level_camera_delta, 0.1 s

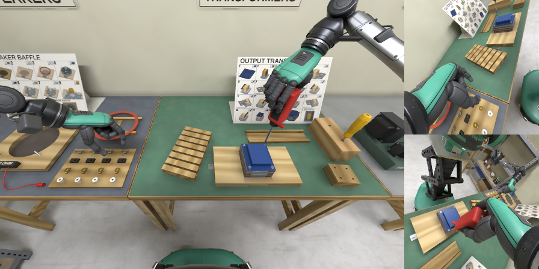R 233 255 356, 0 100 0, -82 0 -57, 36, tips 15 22 124, 20 73 126, 3 73 125, -12 66 122, -28 67 109. L -265 351 280, 12 99 -12, -70 -1 -71, 26, tips 15 -18 125, 15 -75 126, 6 -43 74, -10 -40 66, -22 -39 60. Base. Head 0 42. Camera 516, 0 73 68, 100 0 0

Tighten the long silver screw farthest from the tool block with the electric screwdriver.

R490489487500509500484t502532489i499480495m501487495r500500500l500500500 L500500499500500500499t500500500i500500500m500500500r500500500l500500500 B500500500
